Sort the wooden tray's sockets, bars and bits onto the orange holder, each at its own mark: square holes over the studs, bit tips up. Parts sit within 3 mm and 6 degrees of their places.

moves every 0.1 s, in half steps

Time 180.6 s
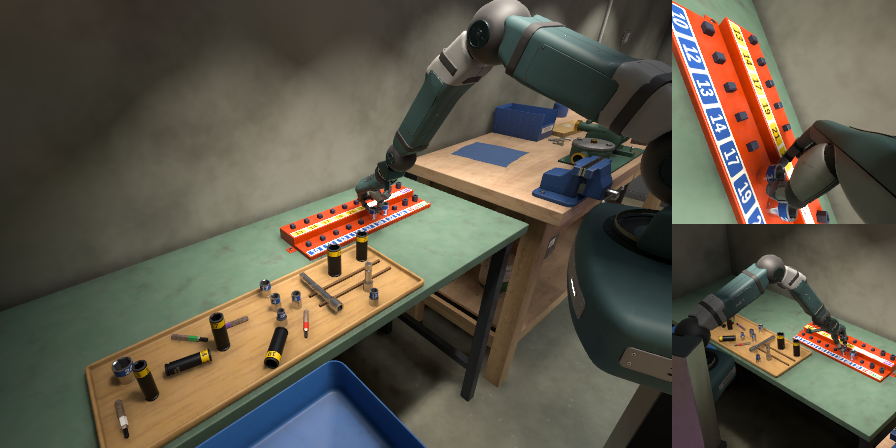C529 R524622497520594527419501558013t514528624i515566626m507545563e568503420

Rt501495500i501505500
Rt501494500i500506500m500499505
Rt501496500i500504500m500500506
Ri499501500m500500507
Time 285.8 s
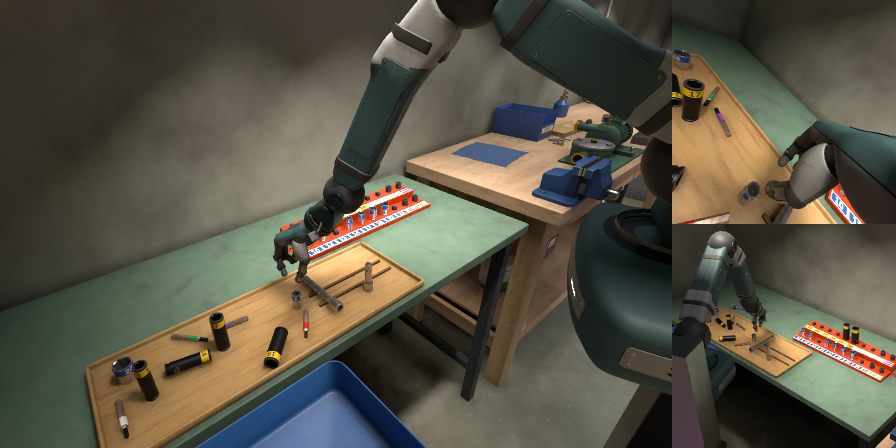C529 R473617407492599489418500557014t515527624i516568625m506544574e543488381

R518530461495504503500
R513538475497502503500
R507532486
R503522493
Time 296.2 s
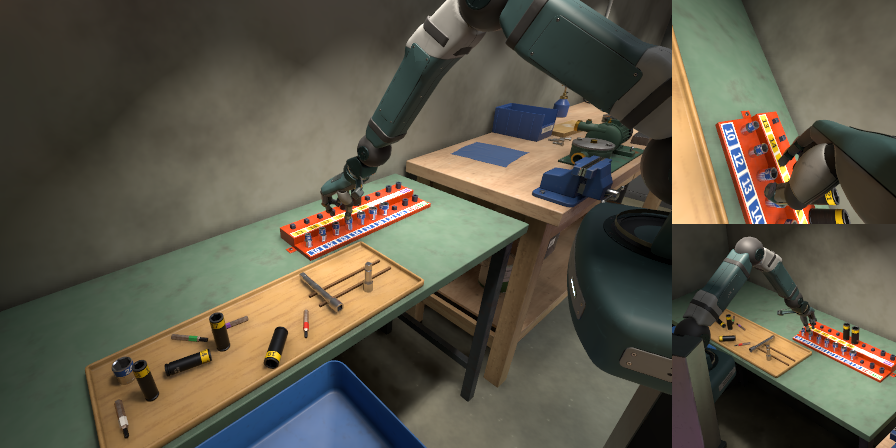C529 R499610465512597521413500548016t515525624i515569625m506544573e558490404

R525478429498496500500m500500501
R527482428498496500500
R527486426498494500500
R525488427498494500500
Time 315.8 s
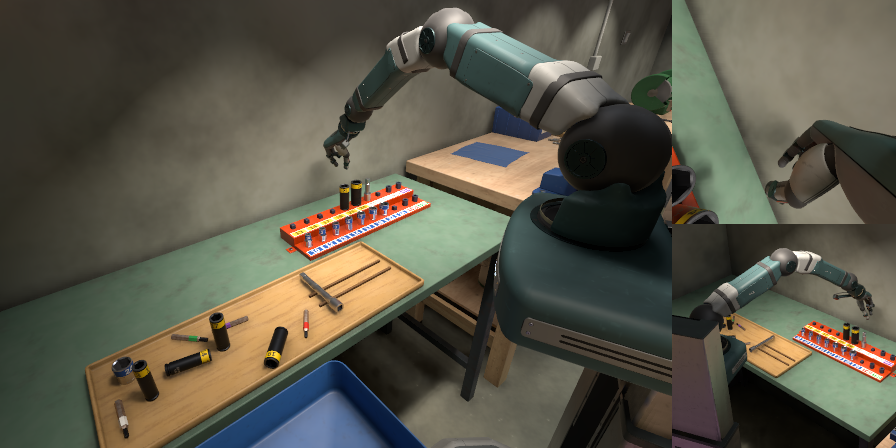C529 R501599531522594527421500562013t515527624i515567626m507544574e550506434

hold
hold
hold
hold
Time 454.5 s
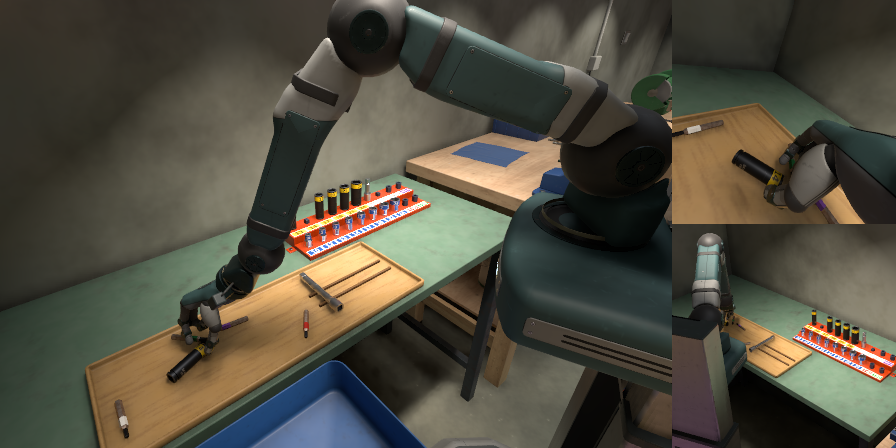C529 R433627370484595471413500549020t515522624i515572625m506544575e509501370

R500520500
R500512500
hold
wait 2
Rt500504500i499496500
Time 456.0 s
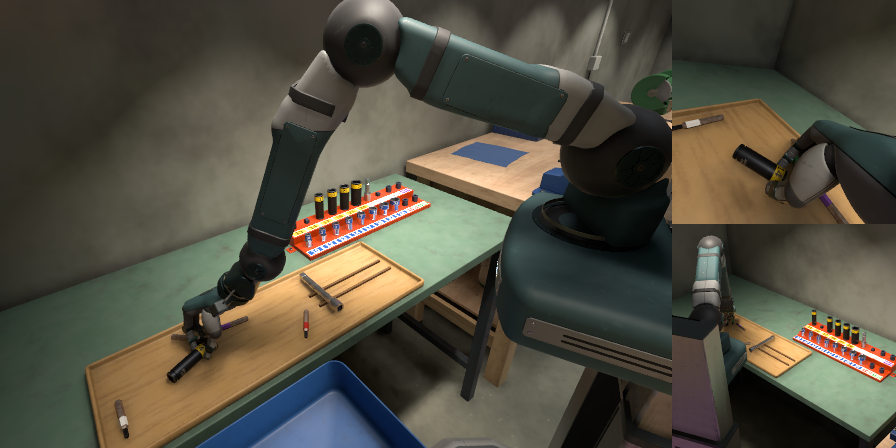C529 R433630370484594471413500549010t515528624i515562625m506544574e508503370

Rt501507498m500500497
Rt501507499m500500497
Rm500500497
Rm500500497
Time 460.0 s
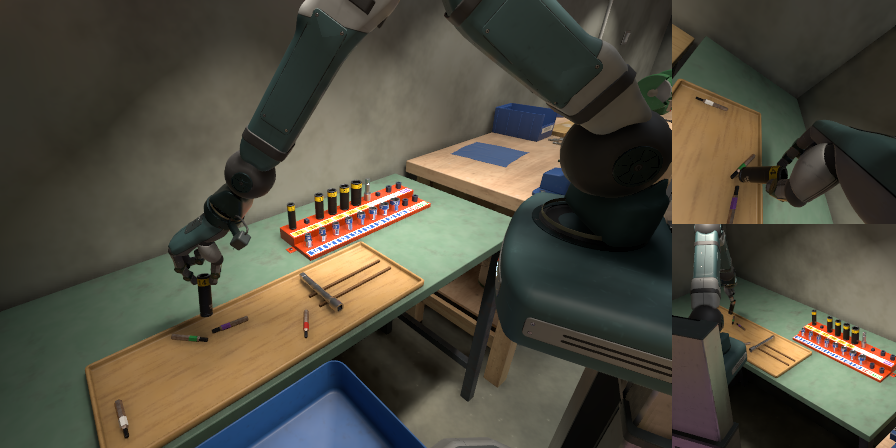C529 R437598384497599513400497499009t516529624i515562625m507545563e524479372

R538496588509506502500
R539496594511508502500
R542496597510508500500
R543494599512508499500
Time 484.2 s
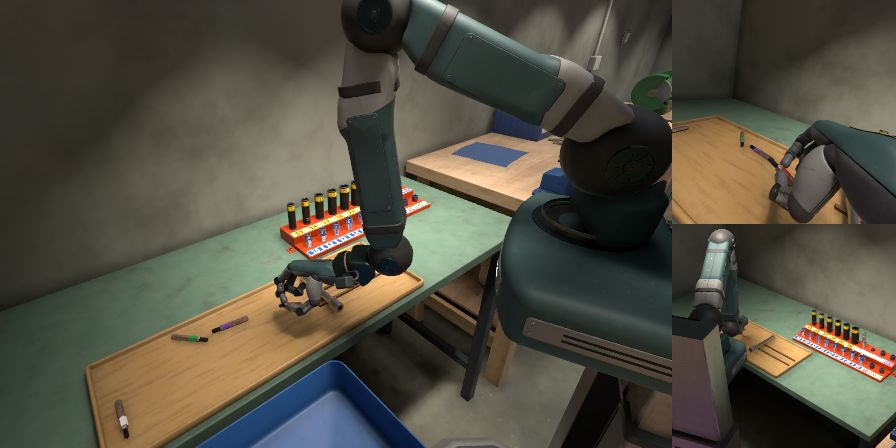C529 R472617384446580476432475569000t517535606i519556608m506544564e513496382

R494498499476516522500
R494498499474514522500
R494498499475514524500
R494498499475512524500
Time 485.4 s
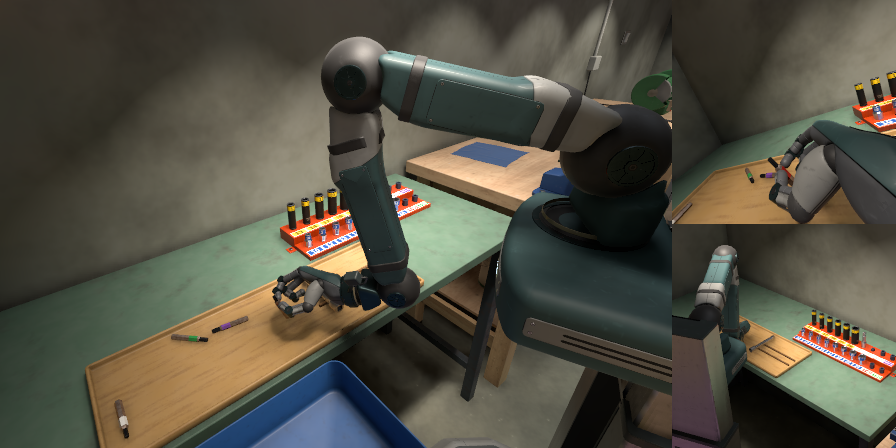C529 R468615383416539462455489589000t517535606i519556608m506544564e506514382

R496502499486504511500
R498502498486502511500
R498504498488502511500
R496504501488502511500
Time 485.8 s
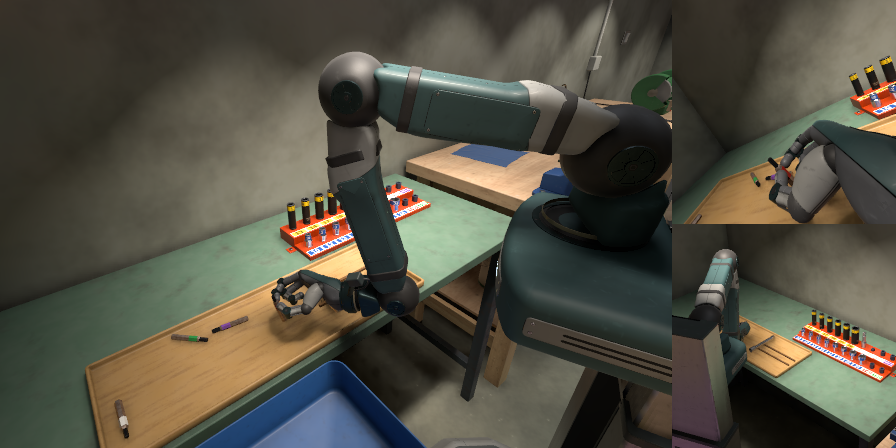C529 R467615382412528461458494590000t517535606i519556608m506544564e505519382

R496506501486502509500
R496512499486502509500
R498516498490502508500
R500518500
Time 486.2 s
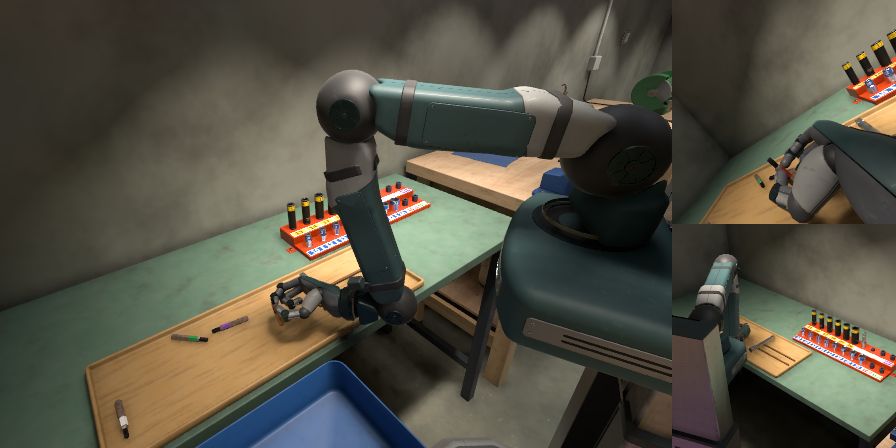C529 R466617382410518460459500591000t517535606i519556608m506544564e504525382

R500514500
hold
R500502500500500500500
hold
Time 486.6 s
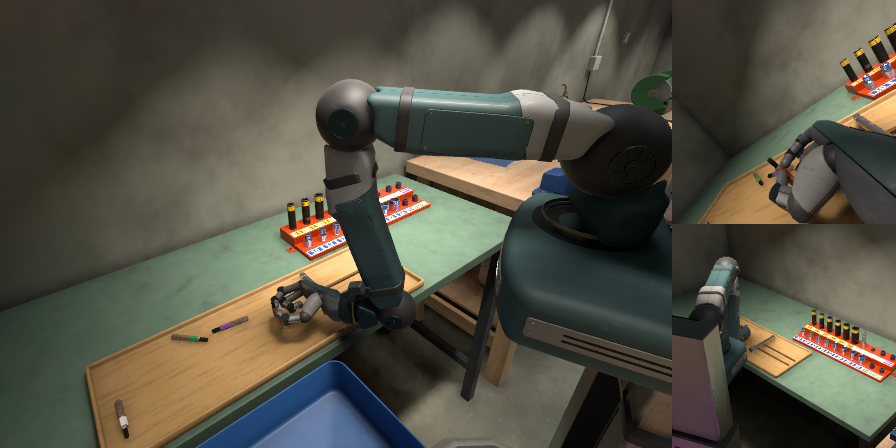C529 R466619382410518460459500591000t517535606i519556608m506544564e504527382

hold
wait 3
R500510500
R500518502
R502518502
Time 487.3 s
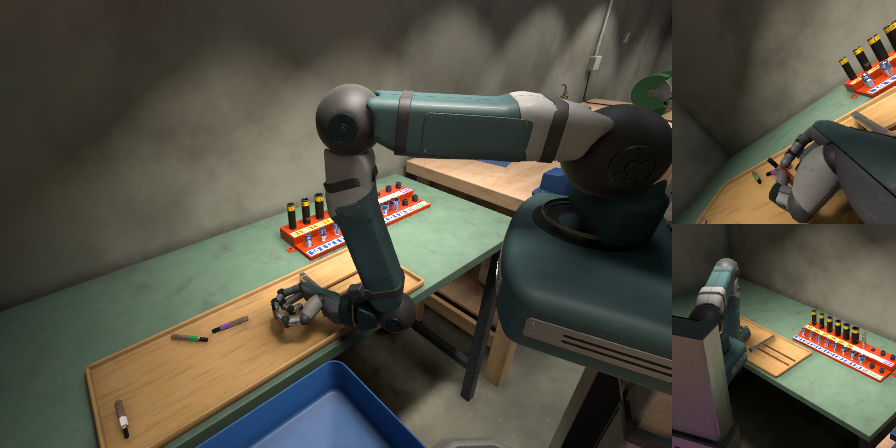C529 R466621382410518460459500591000t517535606i519556608m506544564e504529382

R507512503
R511506504498502500500
R512504506
hold
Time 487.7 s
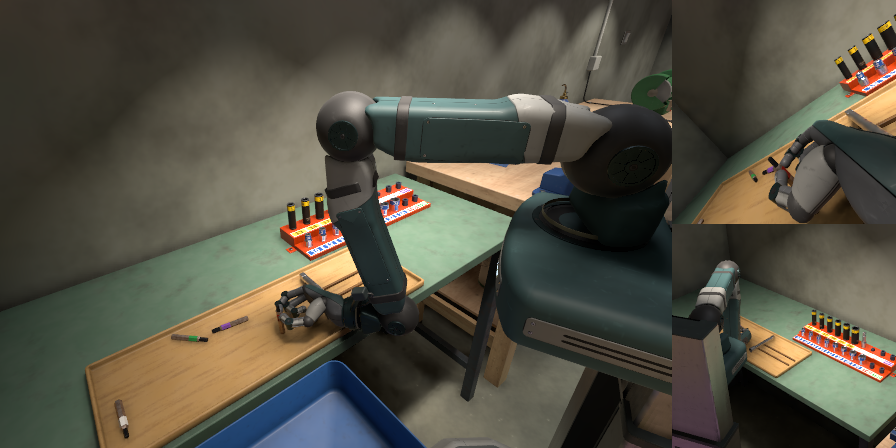C529 R467622383410517461460500592000t518535606i519556608m506544564e504531383

R502502502
hold
hold
hold
Rt500502499i500498499
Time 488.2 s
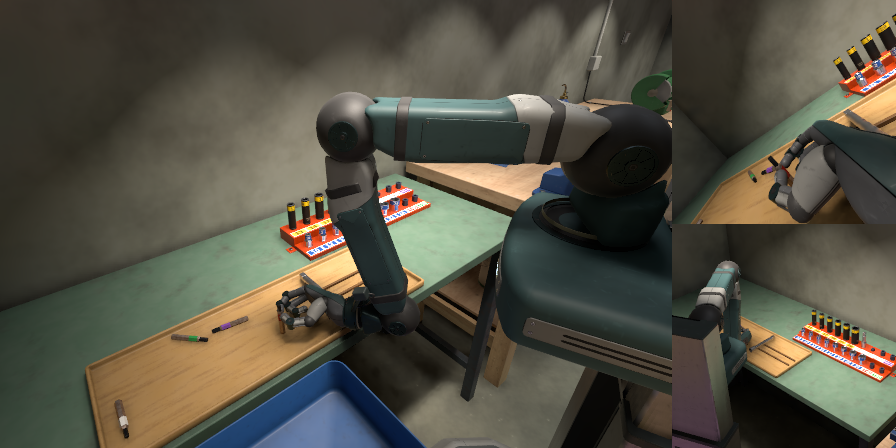C529 R468623383410517461460500592000t518535606i519556608m506544564e504531383

Rt499500500i500499500
Rt500498500i500502500
Rt500495502i499505500
Rt500493499i499510499m500500502
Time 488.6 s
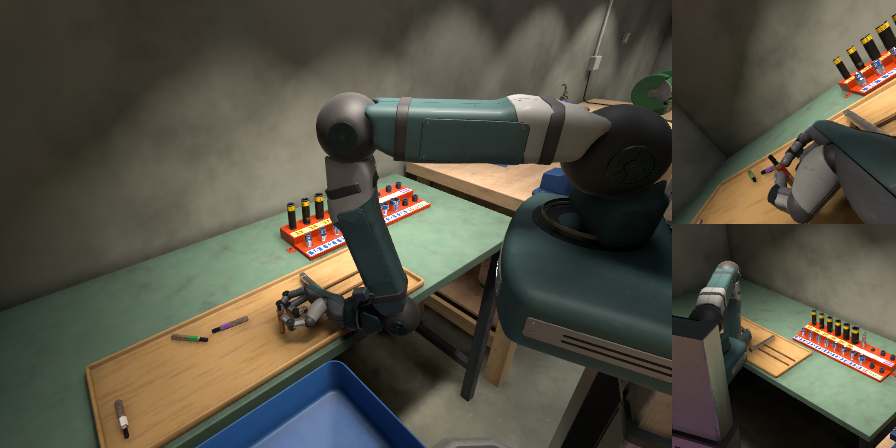C529 R468623383410517461460501592005t517532607i518560608m506544564e504531383

Rt500494500i499508500m500499505
Rm500499507
Rt500499500m500500506
Rm500500504
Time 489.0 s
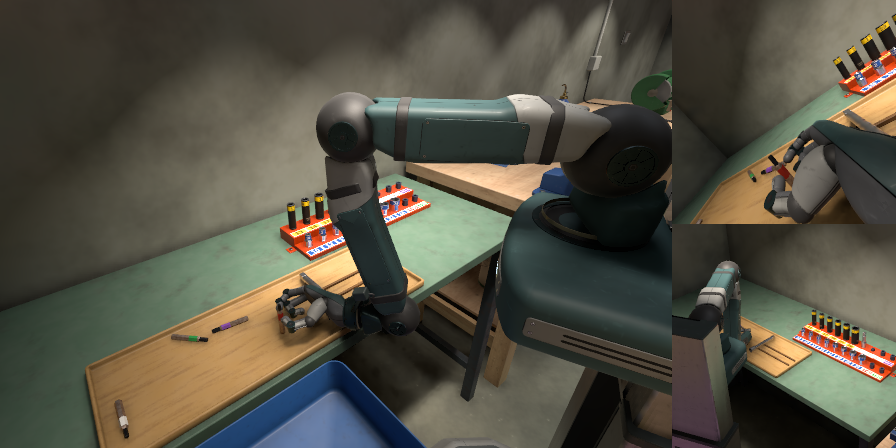C529 R468623383410517461460501592012t518528607i517566608m506544572e504531383

Rm500500503
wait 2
Rt500499501i500501502
Rt500494509i498509511
Rt500482517i497523517
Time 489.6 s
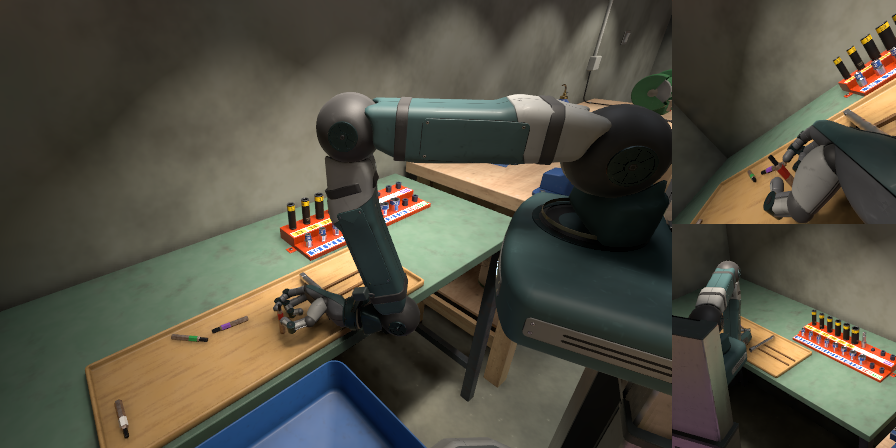C529 R468623383410517461460501592019t518524612i516573616m506543574e504531383

Rt499469516i498531513
Rt498470507i500525504
Rt498479499
Rt499489498i501506498
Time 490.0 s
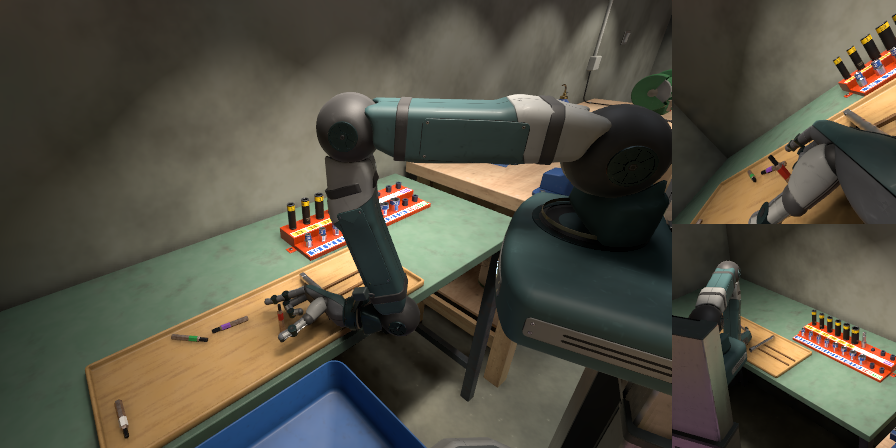C529 R468623383410517461460501592066t516491624i515600625m506543574e504531383

Rt499495499
hold
hold
hold
R500480500t500511501i500488500
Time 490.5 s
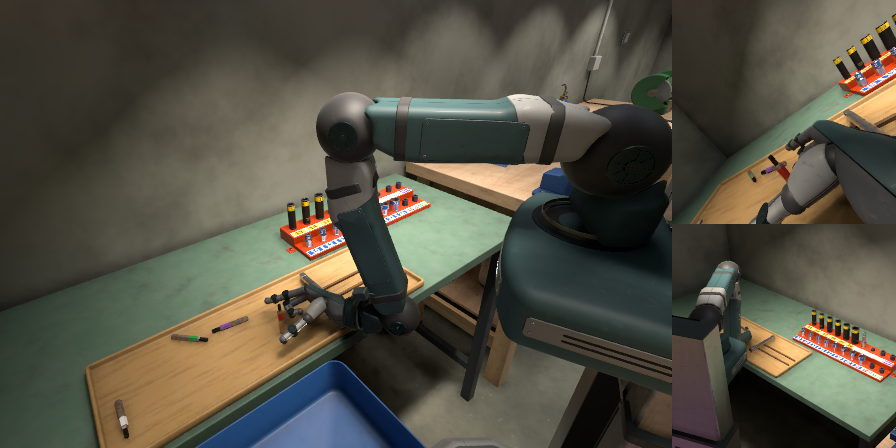C529 R468623383410517461460501592070t515488623i515602625m506543574e504531383

R500460500502500500500
R502446502507500492500t500514501i500489500
R502442502511498487500t500512500i500489500
R500452502515498482500t500513500i500487500
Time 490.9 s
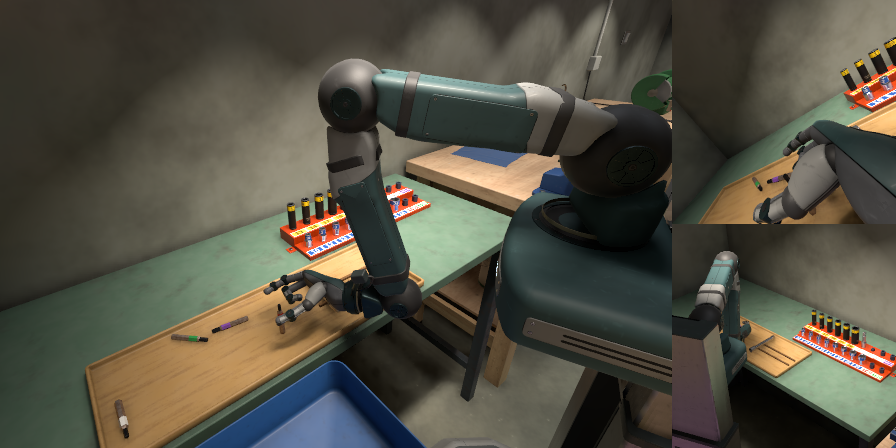C529 R468613383411523461460498592047t515503625i515588625m506543574e506518383

R500470502518496480500t500512500i500488500
R500480500518494478500t500512500i500488500
R500486500518494478500t500510500i500488500
R500490500518494478500t500509500i500495500
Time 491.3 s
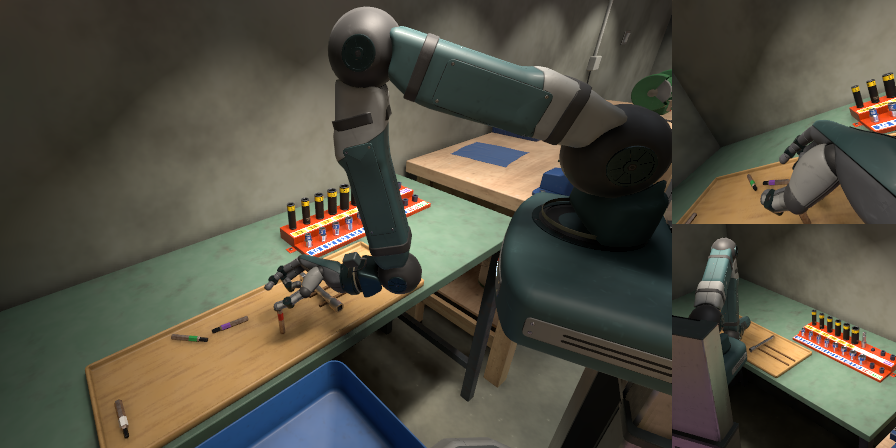C529 R468609384417542462456494590024t515518624i515571626m506543574e510504382

R500492502518492478500t500509500i500495500
R500492502519492475500t500501499i500496499
R500492502521490473500t500503499i500491498m500500497
R500492502521488473500t500501500i500499500m499500500
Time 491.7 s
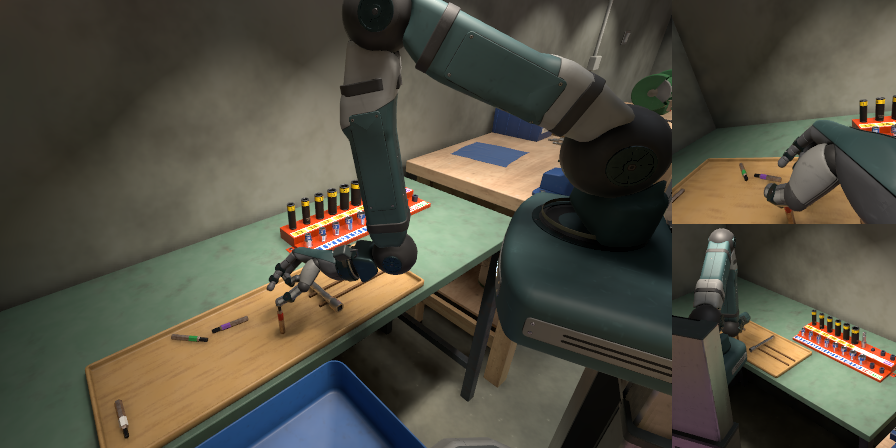C529 R469608384429561465449490585015t515524624i515565625m506543573e515493382

R500492500521486473500t500505500i500497500m500500499
R500492500519486473500t500502501i500503501m500500502
R500494502517486474500t500502500i500499500m500500501
R498494502515486476500i500503500
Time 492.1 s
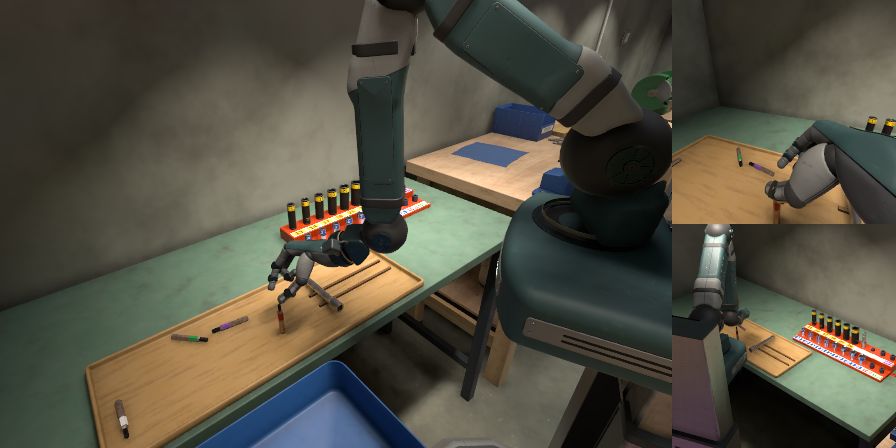C529 R470607384445577468439489578012t515527624i516565625m506543574e521483380

R498494502512488481500
R500496500509490486500
R500498500508492488500
R498498500506492490500
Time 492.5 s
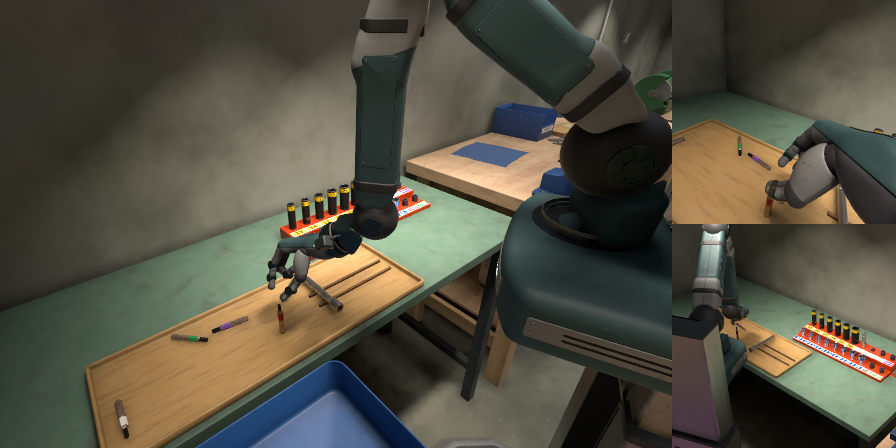C529 R470607385457585470432491572012t515528624i516566625m506543574e525479379

R498498502506492490500
R498496502506492488500
R500498500506492488500
R500500500506492490500
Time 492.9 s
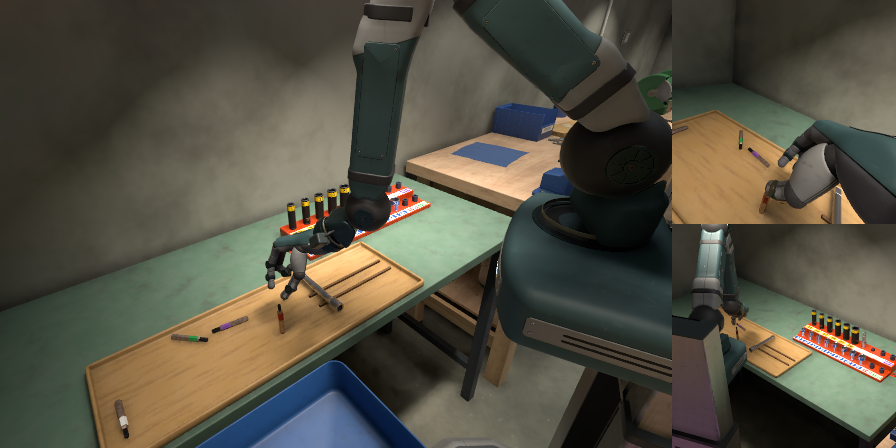C529 R470607385466590472427493568012t515528624i516566625m506543574e527476378

R500500500506492490500
R498498502506492488500
R498498502506490488500
R500500500506490490500
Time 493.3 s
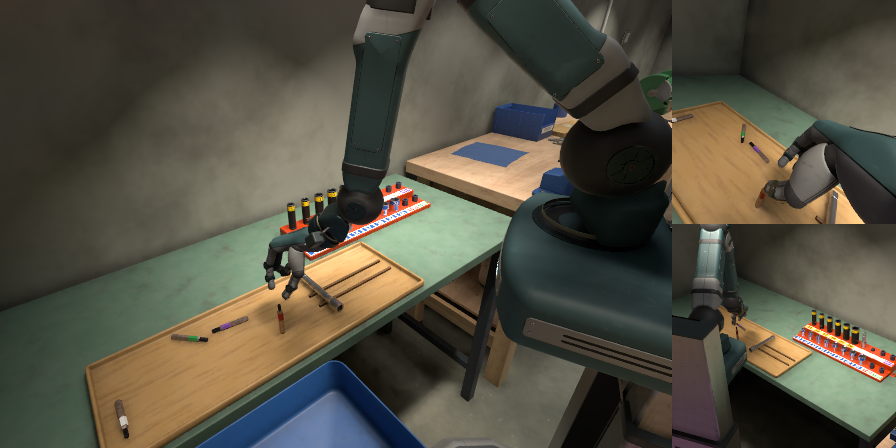C529 R470607385475593474423496563012t515528624i516566625m506543574e529474378

R500502500506490490500
R500506500506492488500
R500510500504492491500
R500514500503494493500
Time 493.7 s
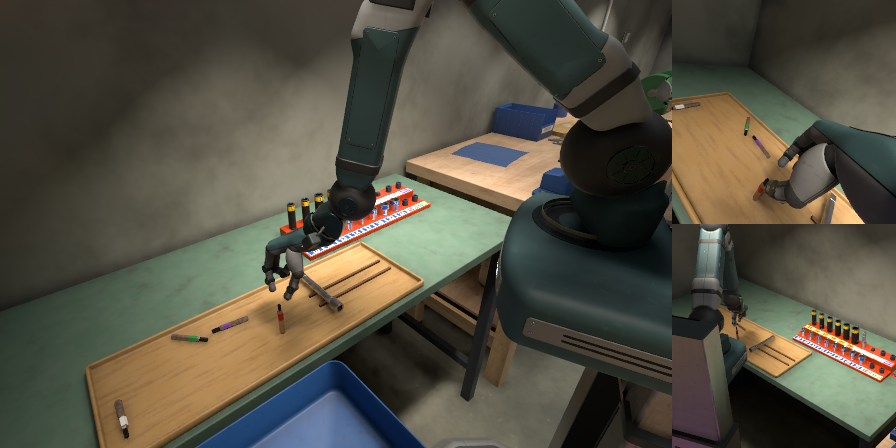C529 R471608385483596477418500558012t515528624i516566625m506543574e529474377

R500518500
R500512502
hold
hold
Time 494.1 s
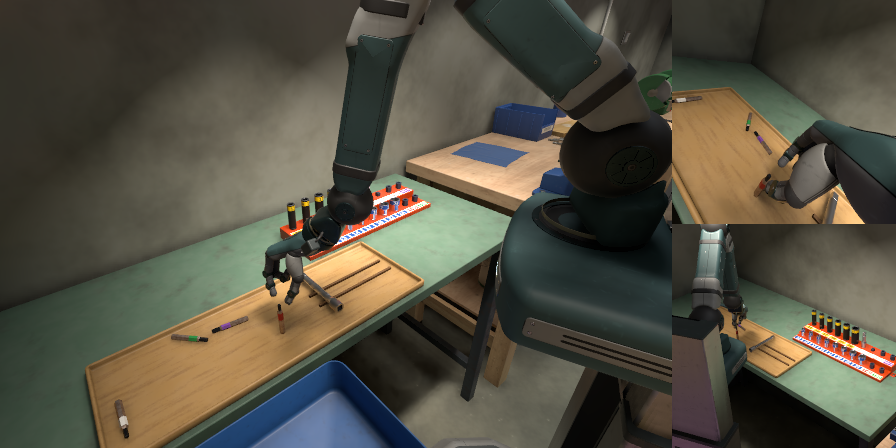C529 R471610386485596477418500557012t515528624i516566625m506543574e528476378

R500500500
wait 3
R494508493500498500500t500501500
R491518486500496500500t500505499i500496499m500500498
R492532490t500501500i499500500m500500501
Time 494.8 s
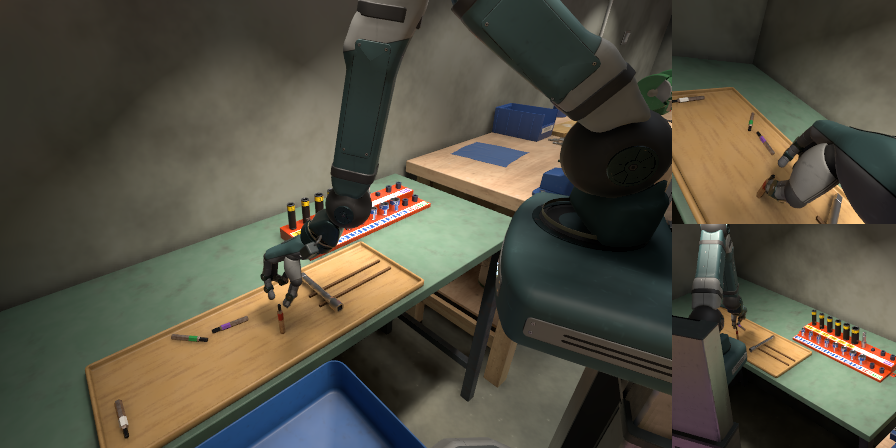C529 R469612384485596477417500556010t516529624i516566625m506543574e526477377

R497540497t500504499i500497499m500500499
R500536500t500504499i500496499m500500497
R502526500t500499500i500501500m500500501
Rt500501500i500499500m500500501
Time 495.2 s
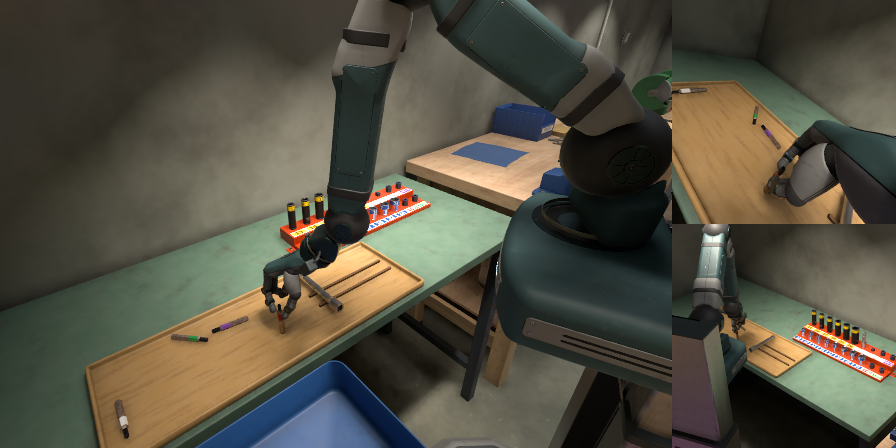C529 R469619384485596477417501556005t516533623i516563624m506543572e521483378

R500504500t500502500i500498500m500500497
Rm500500497
Rt499497501i499501501m500500502
Rt499500500i500501500m500500503
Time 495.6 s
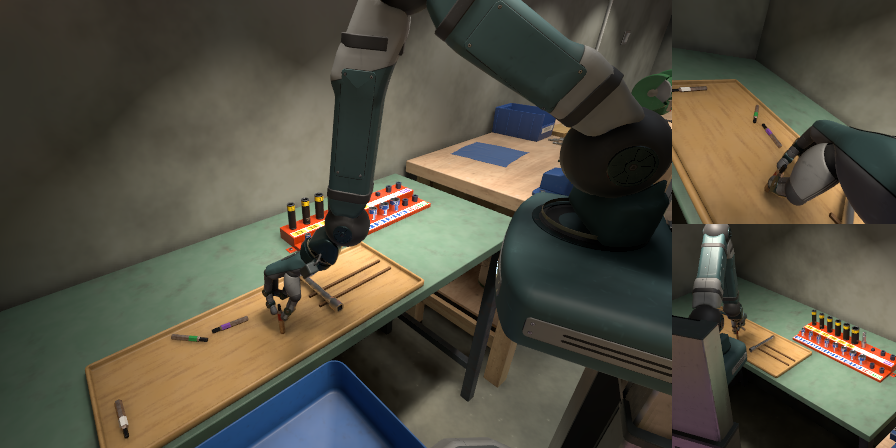C529 R469620384485596477417500556004t516533623i516562624m506543571e520484378

Rt500501501i500499501m500501503
Rt500503501
Rt500503501i500498501m500500501
Rt500504500i500496500
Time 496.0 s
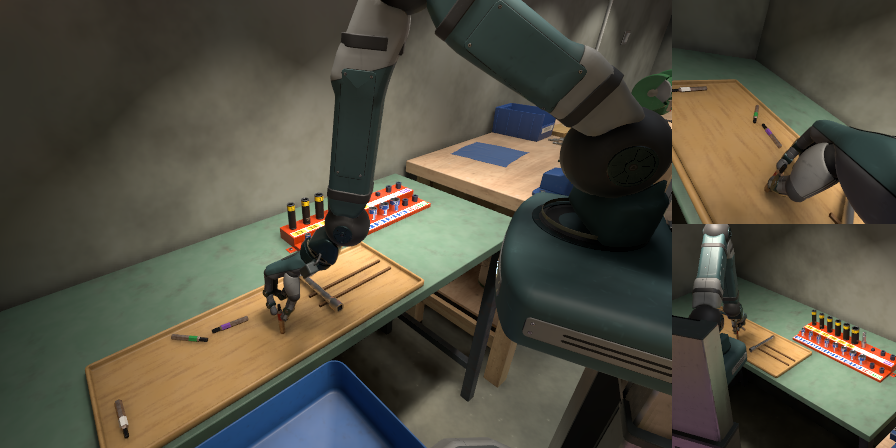C529 R469620384485596477417500556003t515535625i516561626m506544574e521484378

Rt500505500i500495500
Rt500505500i501494500
Rt500503499i500497499
Rt500506497i501494497m500500497
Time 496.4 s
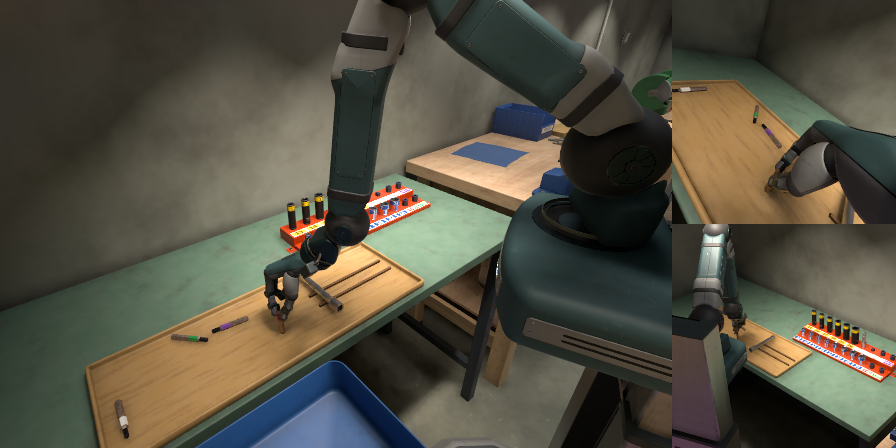C529 R469620384485596477417500556000t515537625i516558626m506543574e521484378

hold
Rt501509498i501492498m500500497
Rt501508498m500500497
hold
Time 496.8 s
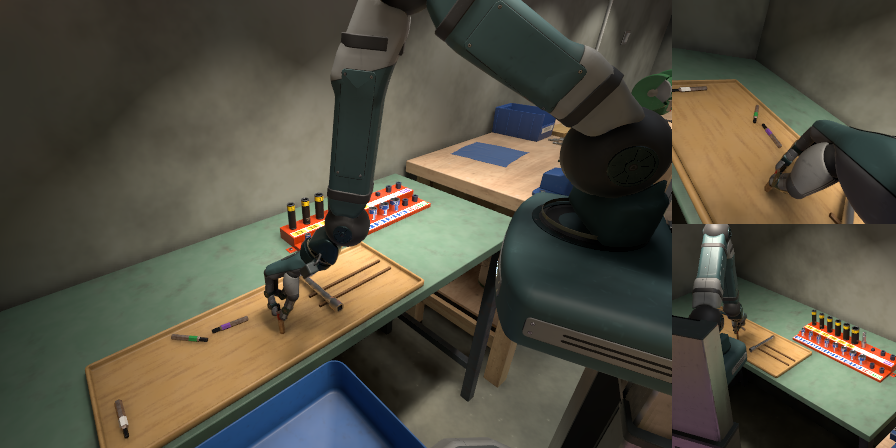C529 R469620384485596477417500556000t515538625i516558626m506544571e520484378

Rm500500497
hold
Rm500500497
R500502500
R500506500502498500500
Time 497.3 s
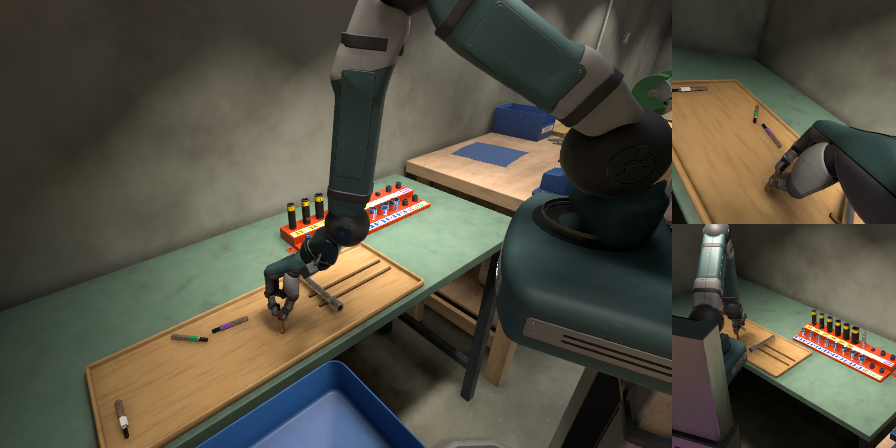C529 R469620384485596477417500555000t515537625i516558626m507544566e520484378

R500504498507490496500
R500504498515480493500
R497504497518474490500
R497504497518472490500
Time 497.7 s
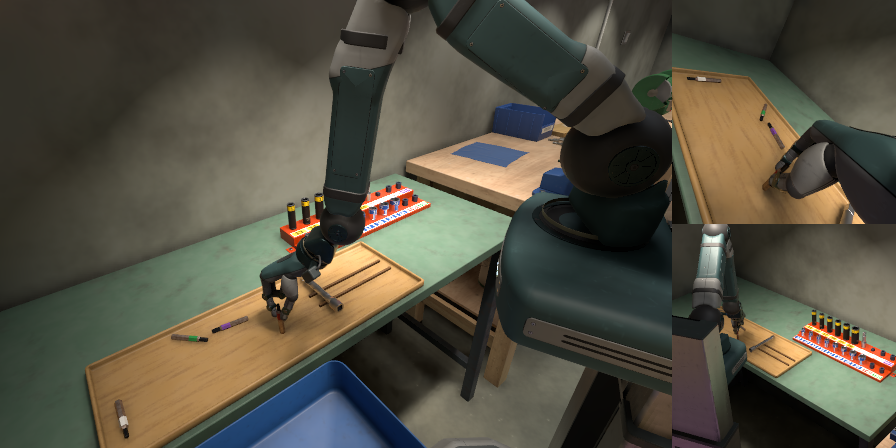C529 R469620383493599485410500543000t515537624i516558626m507544566e521484378

R497504497519472492500
R499504496519472492500
R499504496519472494500
R499504496517474494500
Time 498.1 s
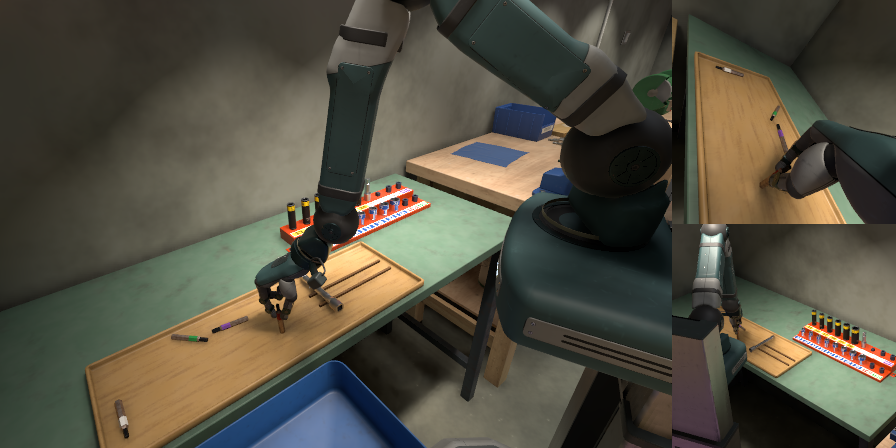C529 R469620383499600498403499524000t515537624i516558626m507544566e521483377

R500504498511482495500
hold
R502504500
R502504500500500500500
hold
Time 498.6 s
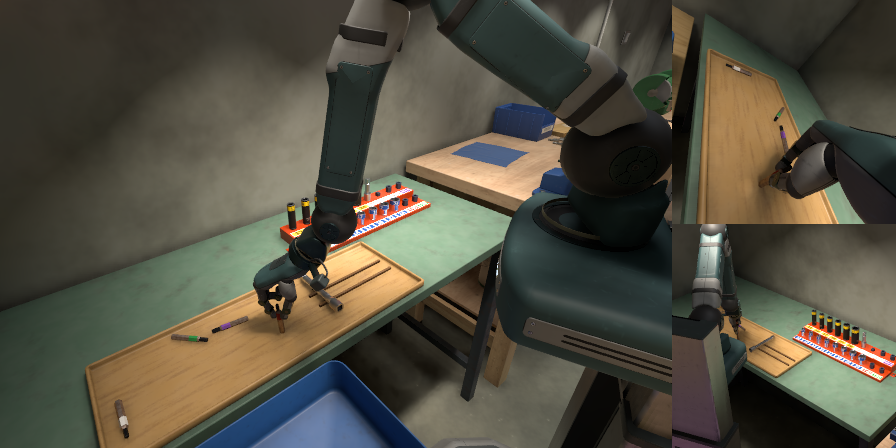C529 R469620383500600501402500518000t515537624i516558626m507544566e521483376

hold
R502486502
R505466505500502500500t501508498m500501499
R515456523500506500500m500501498
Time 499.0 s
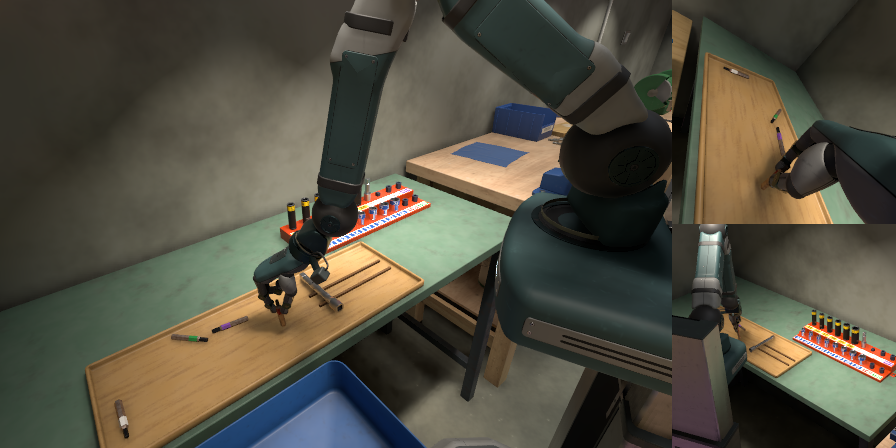C529 R469617384500600501402500519000t515537625i516558626m507544566e523480376

R528460543500512500500
R535470558498518500500
R539478565498520500500
R542486569500520498500
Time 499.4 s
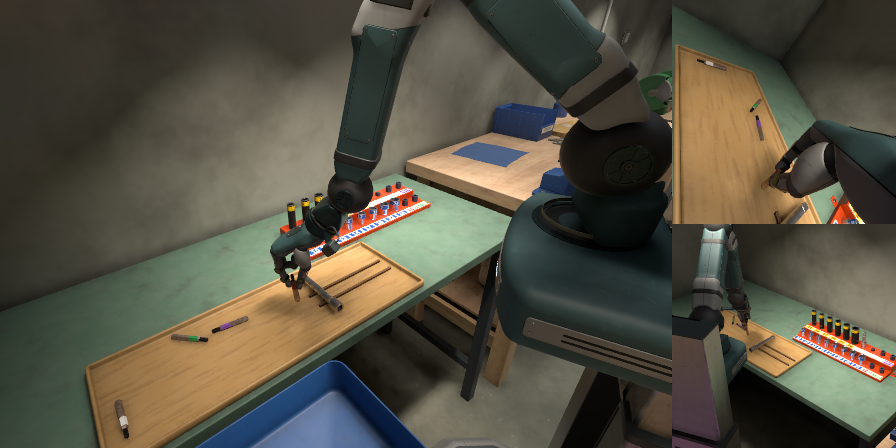C529 R477610396500600500405500532000t515537625i516558626m507545564e530474381

R542490570500520498500
R543492572500520500500
R545494574500522500500
R548494579500524500500
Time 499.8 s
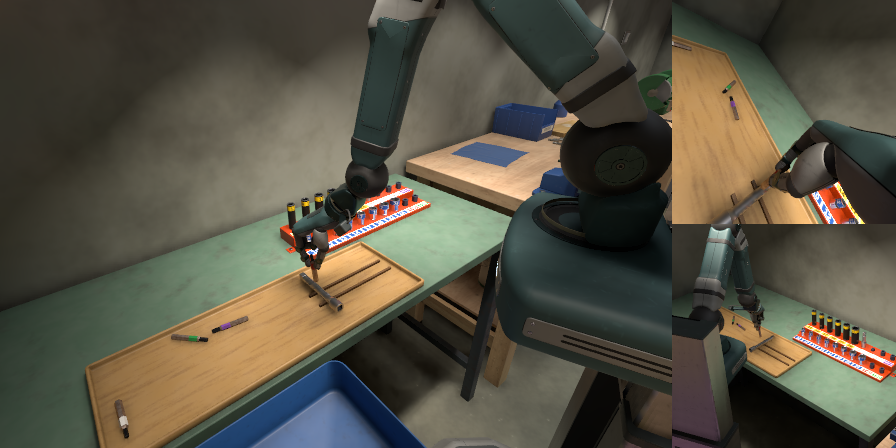C529 R486608410500600500411500546000t515537625i516558626m507545564e536472388

R552494587500526500500
R558496594500528500500
R561496597500528500500
R561494599500530500500
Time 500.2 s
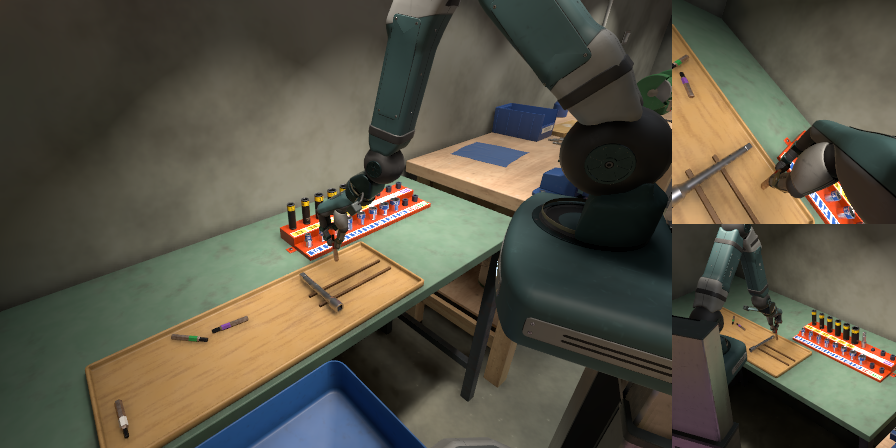C529 R497607429499600499422500563000t515537625i516558626m507545564e542471396

R561494601500530500500
R563494601500528500500
R563494599500528500500
R563494599500528500500
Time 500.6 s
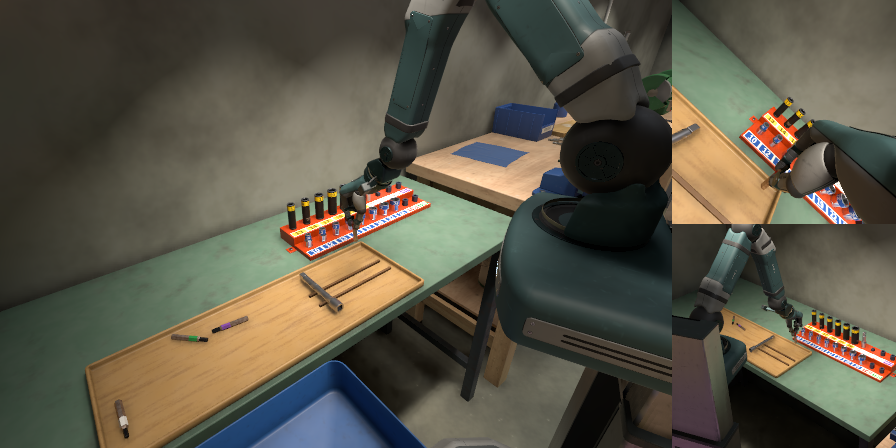C529 R509606449499600499438500578000t515537625i516558626m507545564e550471405

R563494601500526500500
R563494601502526500500
R563494601502524500500
R563494599500524500500
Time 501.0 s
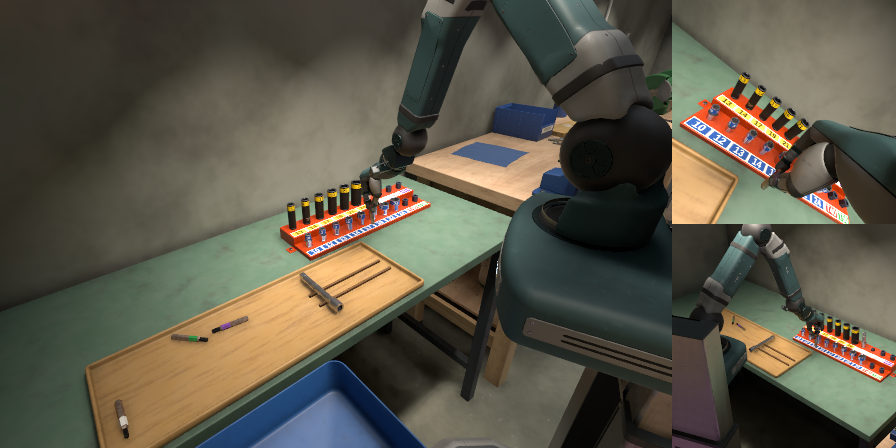C529 R521605469498600499453500588000t515537625i516558626m507545564e557473412

R563494599500524500500
R563494599502522502500
R562494595502520500500
R558496585500518500500
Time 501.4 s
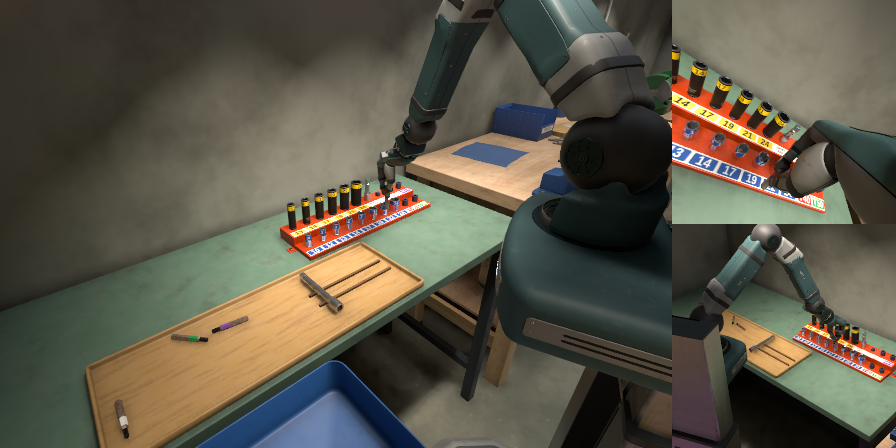C529 R532604487498600499466500594000t515537625i516558626m507545564e564476419

R552496577500516500500
R546496570502514500500
R543498566502512500500
R543500564500512500500
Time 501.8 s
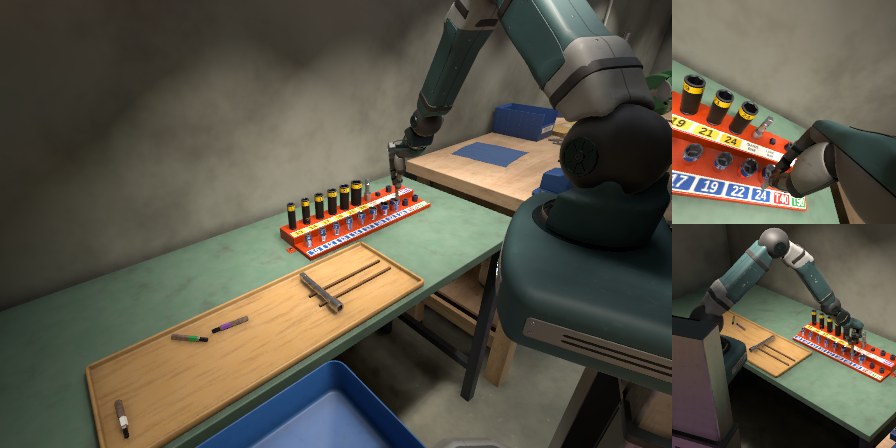C529 R543604503497600499477501597000t515537625i516558626m507545564e568480425

R543502566500512502500
R541508565502512502500
R540514561502510500500
R534526550500508500500
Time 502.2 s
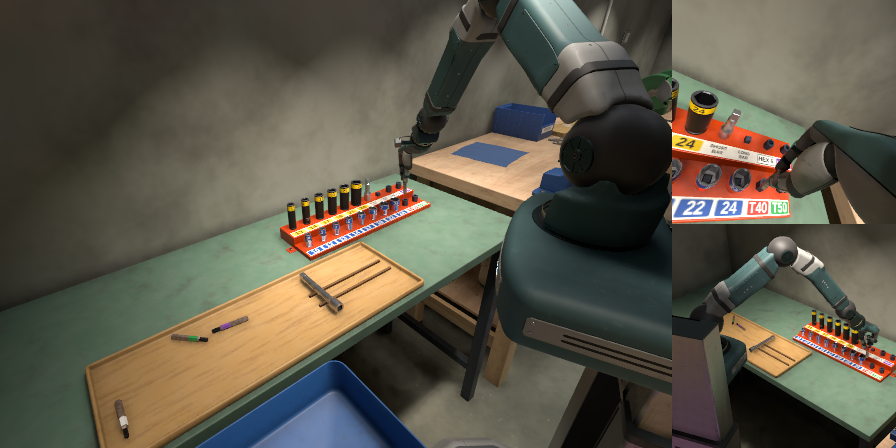C529 R551606517496600499485501599000t515537625i516558626m507545564e572486431

R525534538500506500500
R515532519
R506524507
R502512500
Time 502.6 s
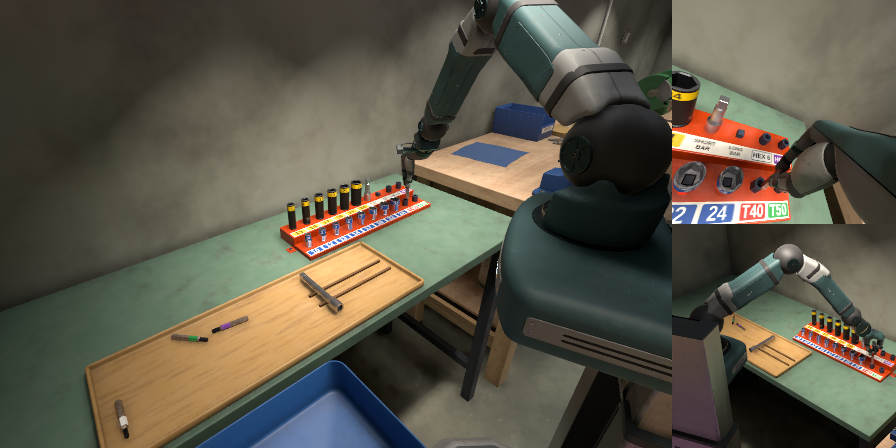C529 R553612520496600499487501599000t515537625i516558626m507545564e573493435

hold
hold
hold
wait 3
R500500500501504504500t502509497i502491497
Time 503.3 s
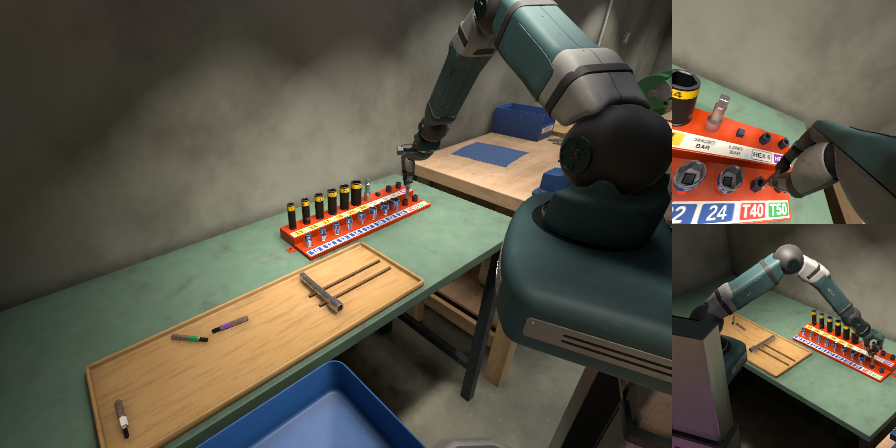C529 R553612520496600499487500599000t515537625i516558626m507545564e573493435

R500500500501508506500m500500499
R500498502500512508500
R500498502498516511500t501509497m500500499
R500498500500514510500
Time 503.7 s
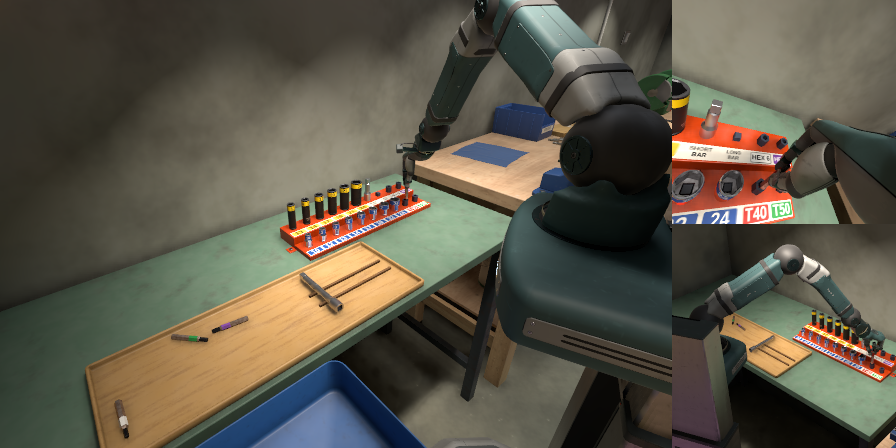C529 R553612520490600500495500600000t516538625i517558626m507545564e574493436

R500500500500510508500
R500502500501506504500
R500506500
R500508500
